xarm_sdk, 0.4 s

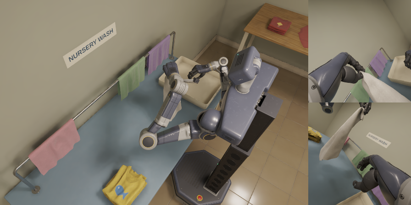R 380 -236 1062, 37 44 -82, 52 63 57, 42, tips 15 19 124, 23 75 125, 6 75 125, -10 40 66, -22 39 60. L 420 35 1323, 41 -40 -82, -58 57 -57, 0, tips 14 -37 125, 25 -47 125, 9 -50 127, -10 -43 56, -22 -42 51. Base. Camera -19 852 2218, 34 -51 -79, -81 -58 3
right.set_servo_cartesian([380.2, -236.4, 1062.2, 144.9, 0.3, 140.3])
right.set_gripper_position(368)
right.move_thumb(14.9, 18.5, 124.0)
right.move_index(23.5, 75.2, 125.1)
right.move_middle(6.3, 75.1, 125.3)
right.move_ring(-10.0, 40.0, 66.1)
right.move_little(-21.7, 39.0, 59.5)
left.set_servo_cartesian([419.5, 35.2, 1322.8, -144.9, 0.1, -134.5])
left.set_gripper_position(0)
left.move_thumb(14.0, -36.8, 125.2)
left.move_index(24.6, -47.5, 124.8)
left.move_middle(8.6, -50.1, 126.5)
left.move_ring(-9.7, -43.3, 55.7)
left.move_little(-22.0, -41.7, 50.8)
base.move(0.0, 0.0, 0.0)

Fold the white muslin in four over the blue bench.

right.set_servo_cartesian([380.2, -236.5, 1062.2, 144.9, 0.3, 140.3])
right.set_gripper_position(370)
right.move_thumb(14.9, 18.3, 124.0)
right.move_index(23.4, 75.2, 125.1)
right.move_middle(6.2, 75.1, 125.3)
right.move_ring(-10.1, 40.0, 66.1)
right.move_little(-21.5, 39.0, 59.6)
left.set_servo_cartesian([419.5, 35.1, 1322.9, -144.9, 0.1, -134.5])
left.move_thumb(16.7, -56.4, 118.4)
left.move_index(21.6, -40.6, 121.8)
left.move_middle(5.8, -41.1, 121.6)
left.move_ring(-9.8, -42.9, 55.6)
left.move_little(-21.6, -41.7, 50.8)
base.move(0.0, -0.1, 0.0)
